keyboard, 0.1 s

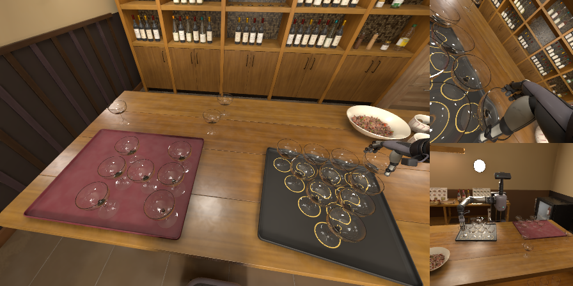R 547 450 340, 1 100 0, 1 0 100, 81, tips 9 -6 104, 19 88 103, 3 89 102, -12 87 102. Base. Camera 1499, 0 72 69, 100 0 0

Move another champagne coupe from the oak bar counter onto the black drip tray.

> f4 x13
